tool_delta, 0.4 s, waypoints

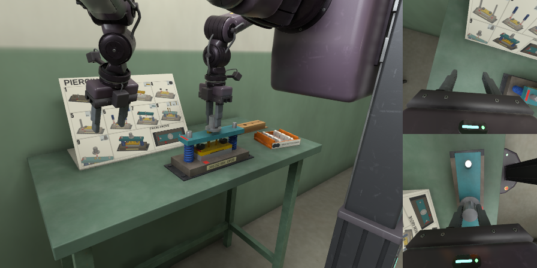R 50 244 811, 1 100 0, 62 0 -78, 31. L -230 208 631, -25 94 24, 67 -1 74, 60. Base. Camera 391, 1 34 94, 100 -4 0

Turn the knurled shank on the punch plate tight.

R500500499501499496510 L499501500500499500500 B500500500
